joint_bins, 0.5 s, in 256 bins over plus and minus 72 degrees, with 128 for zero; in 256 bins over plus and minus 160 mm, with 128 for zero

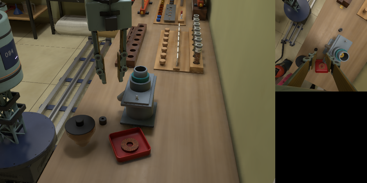R joints 27 40 97 1 43 40, 746 -365 194, 1 1 -100, 92 38 1, 40. Torso joints 164. Camera 940 -1075 637, -13 81 -57, 99 16 1

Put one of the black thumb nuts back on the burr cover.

132 136 136 129 112 89 59 128
